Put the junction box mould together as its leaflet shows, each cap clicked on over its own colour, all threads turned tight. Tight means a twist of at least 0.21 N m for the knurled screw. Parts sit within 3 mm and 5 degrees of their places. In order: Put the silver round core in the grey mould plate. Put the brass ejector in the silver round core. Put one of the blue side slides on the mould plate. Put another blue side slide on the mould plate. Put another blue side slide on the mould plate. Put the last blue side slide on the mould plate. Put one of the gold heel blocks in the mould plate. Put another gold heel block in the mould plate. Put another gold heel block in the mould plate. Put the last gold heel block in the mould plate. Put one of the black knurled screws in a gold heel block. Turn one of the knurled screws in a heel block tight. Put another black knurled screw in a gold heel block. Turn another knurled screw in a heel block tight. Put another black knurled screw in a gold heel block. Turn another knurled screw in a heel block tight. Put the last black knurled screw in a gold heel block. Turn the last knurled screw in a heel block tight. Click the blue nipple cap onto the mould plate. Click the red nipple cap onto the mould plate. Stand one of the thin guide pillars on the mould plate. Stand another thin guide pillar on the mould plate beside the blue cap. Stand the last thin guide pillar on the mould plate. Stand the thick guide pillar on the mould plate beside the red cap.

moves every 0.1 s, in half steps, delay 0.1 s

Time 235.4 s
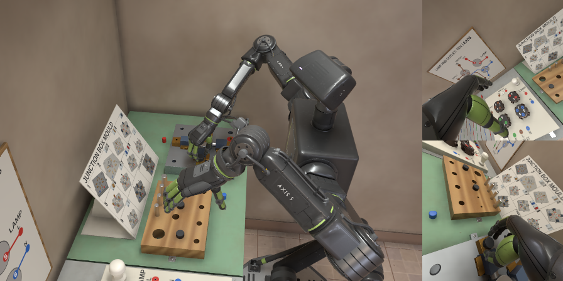C540 R500767556499600500421500439026t515527624i524567626m506568625r490540566l479539559e561686624 L500673408500600501600500491096t515512623i521394624m504394625r487393622l472396602e577666372

R503500501500516500500t500498500i500499500m500495500e506526506
R503500501500526500500t501507498i499496499m500497499r500500499e507532508
R503500501500544500500t502516496i499492498m500494497r500500497l500500497
R503500501500564500500t502519494i499491497m500493496
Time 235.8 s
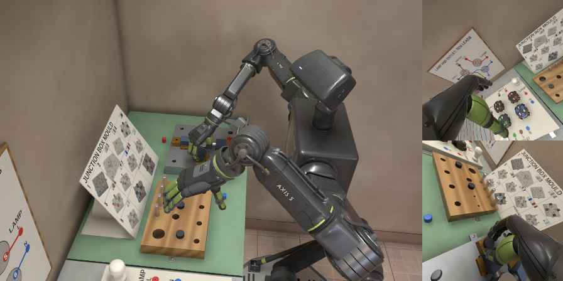C540 R500768556500600500412500452022t515528624i524566625m506565625r490540565l479539559e562692626 L500673408500600501600500491096t515512623i521394624m504394625r487393622l472396602e577666372

R501498502500580500500t502519494i498489497m500491496r500500497l501500497
R501498502500592500500t503522492i498487496m500489495r500500497l501501498
R501498502501602502500t503524491i498486495m500488495l501501498
R501498502501608502500t503527489i498484495m499487494r500500497l500500498e400506437
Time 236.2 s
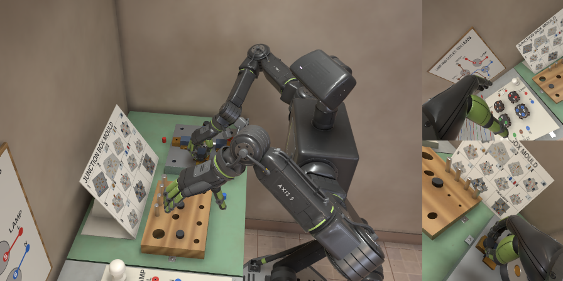C540 R500768556500600500400500502020t515530623i524565625m506565624r490540562l479540555e554695622 L500673408500600501600500491096t515512623i521394624m504394625r487393622l472396602e577666372

R499496503500608500500i497485495l500500498
R499496503500608500500r500501497l500500498
R502496503502610499500t504526490i497486495m500488495l500501498e424488421
R502496503502610499500t504525491i498487496m500489496r500501498e433452418
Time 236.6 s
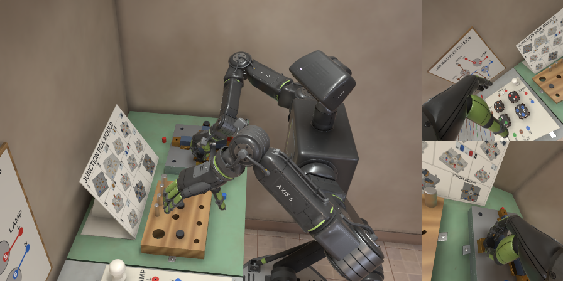C540 R500768555499600499439500579019t514530623i524565625m506565624r490540558l479540552e531697604 L500673408500600501600500491096t515512623i521394624m504394625r487393622l472396602e577666372

R501496506502610499500t504524491r500501499l500501499e449442421
R503496505500610500500t504523492i498488496m500490496e467462441
R503496505500610500500t504522492r500501499e478478457
R503494505500608500500t504521492i498489496m500491496r500501499e486494476
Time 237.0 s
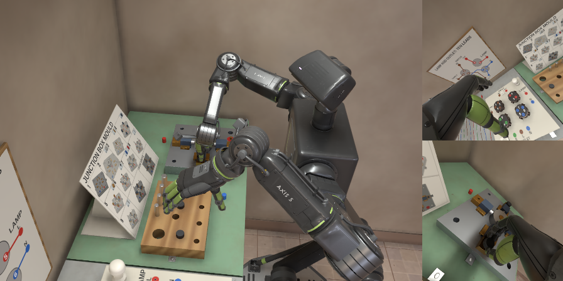C540 R499768555499600500515500599020t515530624i524565625m506564625r490541557l478541551e523688591 L500673407500600501600500491096t515512623i521394624m504394625r487393622l472396602e577666372

R502494503500608500500t503521493i498490497r499501499
R502496503498610501500t503521493m499492497r499501499e501514506
R502494503498610501500t503520493
R504494503498608501500
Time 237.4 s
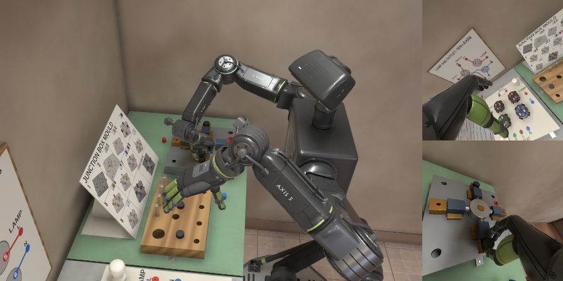C540 R499768556499600501582500557020t514529624i524564625m506564625r490543556l478542551e523691591 L499673408500600501600500491096t515512623i521394624m504394625r487393622l472396602e577666372

R504496503497608499500
R504496503496608500500
R504494503497608502500
R503494501498610501500
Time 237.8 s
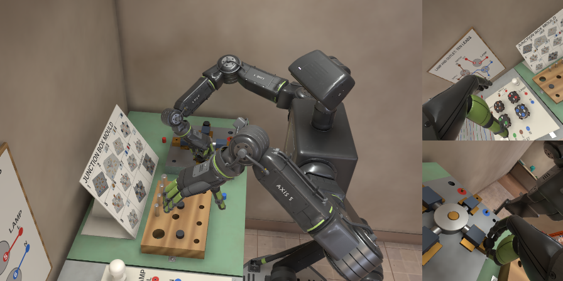C540 R499768556500600500598500481020t514529624i524565625m506564625r490543556l478542551e529694601 L499673408500600501600500491096t515512623i521394624m504394625r487393622l472396602e577666372

R503494501498610501500
R503494501498610501500
R503494501497610502500
R503494501497608502500
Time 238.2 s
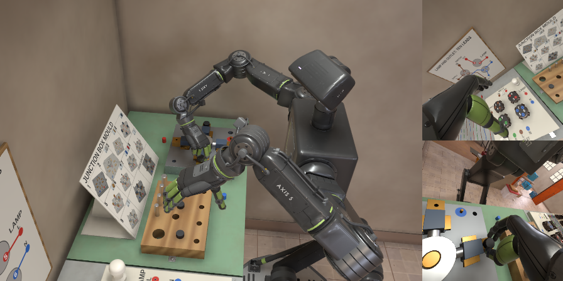C540 R499768556500600501554501416020t514529623i524565625m506564625r490543556l478542551e543695615 L500673408500600501600500491096t515512623i521394624m504394625r487393622l472396602e577666372

R503494501497594504500
R502494499499576503500
R502494499498548501500
Rt505520494
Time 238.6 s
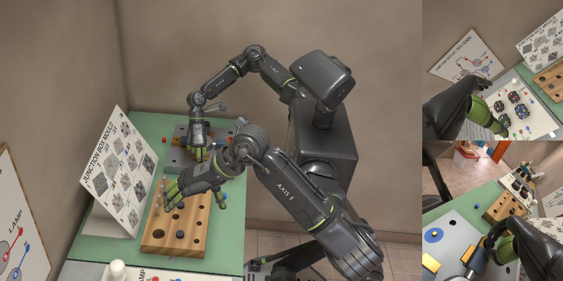C540 R500768556501600501494501400020t514529623i524564625m506565625r490543556l478542551e554694622 L500673408500600501600500491096t515512623i521394624m504394625r487393622l472396602e577666372

hold
R502494499499500503500
Rt504514496i499493498m500495498
Rt501506498i499497499m500498499
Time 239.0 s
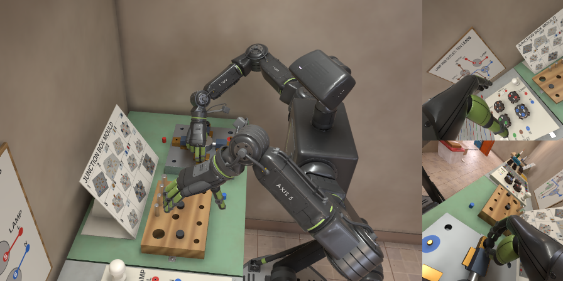C540 R500768556500600500490500400020t514529624i524565625m506564625r490543556l478542551e554694622 L499673408500600501600500491096t515512623i521394624m504394625r487393622l472396602e577666372

Rt500499500i500501500m500501500
R502496499500496500500t500497500i500503500m500503500
R503496501500494500500t500496500i500505500m500505500
R503498501500484500500t500494500i500505500m500505500r500499504l500499502
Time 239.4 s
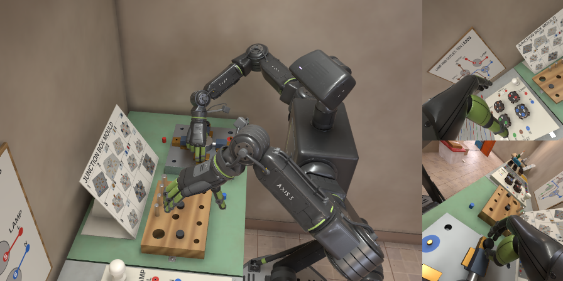C540 R500767556500600500493500400027t514526624i524568625m506568625r490543556l478542551e554694622 L500673408500600501600500491096t515512623i521394624m504394625r487393622l472396602e577666372

R501500502500472500500t501496500r500499503l501498505
R500500500500454500500i500502500m501502500r500498506l500499504
R500498500500436500500r500499504e455504473
R502498499500418500500l500500502
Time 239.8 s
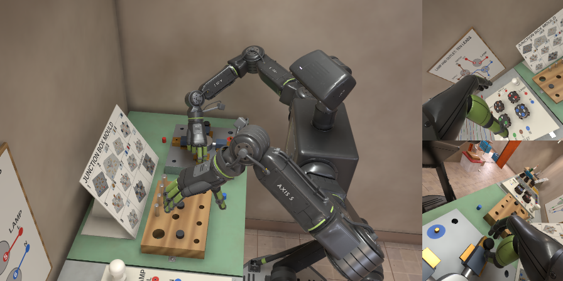C540 R499767556500600500525500403034t515522624i524572625m506572625r490540562l478540556e547695618 L500673408500600501600500491096t515512623i521394624m504394625r487393622l472396602e577666372

R503498501500402500500r500500502
R502498499501394502500r500500502l501500502e429496439
R502498499501392502500r500500502
R501498502503392501500r500500502l500500502
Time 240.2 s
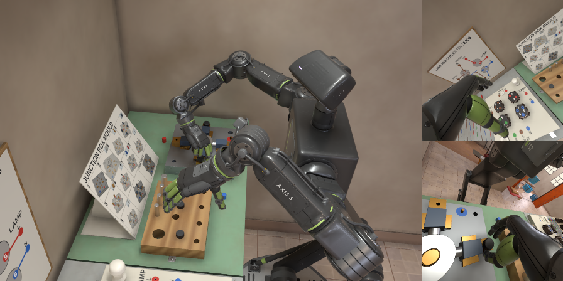C540 R499767556499600499585501447035t515522624i524572625m507572625r490541564l478540558e533695606 L499673408500600501600500491096t515512623i521394624m504394625r487393622l472396602e577666372

R504500503502394499500r500500502l500500501
R503498501502394499500
R501498502503392501500l501499501e468484451
R501498502503392501500
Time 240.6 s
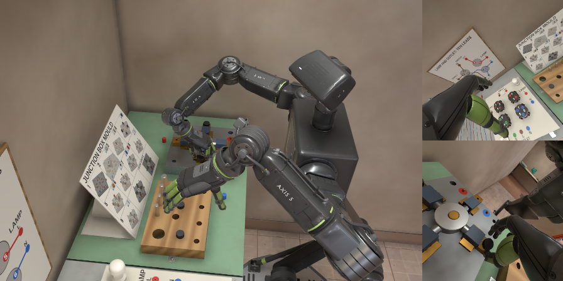C540 R500768556500600499597500524035t515522624i524572625m507572625r490540566l478540559e524694595 L500673408500600501600500491096t515512623i521394624m504394625r487393622l472396602e577666372

R502498503503392501500
R502500503501392502500
R502498503500394500500e497472486
R504498503502394499500
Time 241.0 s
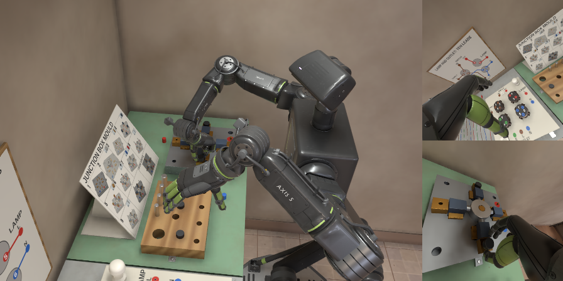C540 R499768556500600500550501587035t515522624i524572625m507572625r490540566l479539560e522690591 L500673408500600501600500491096t515512623i521394624m504394625r487393622l472396602e577666372

R503498501502394499500
R502500503500394500500
R502500503500394500500
R502498503500394500500e534474540
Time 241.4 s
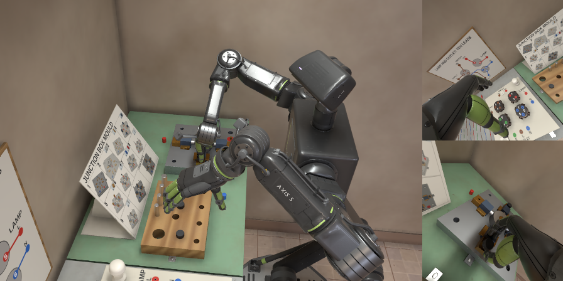C540 R499768556500600500473500596035t515522624i524572625m507572625r490540566l479539560e526685595 L500673408500600501600500491096t515512623i521394624m504394625r487393622l472396602e577666372

R503498501500394500500e546484557
R503500501500394500500e563514579
R503500501500394500500e582534594
R501500502498394501500e601544594
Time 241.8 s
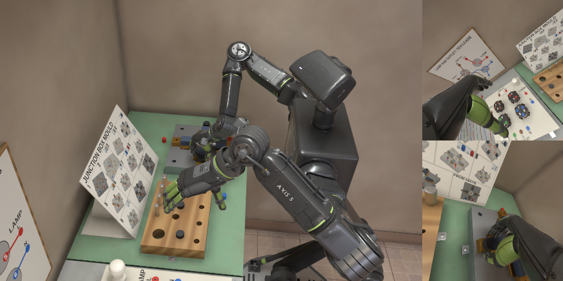C540 R500768556500600500417500556035t515522624i524572625m507572625r490540566l479539560e534684605 L500673408500600501600500491096t515512623i521394624m504394625r487393622l472396602e577666372

R502498503498394501500
R502498503498398501500
R499498503498406501500
R499498503498414501500
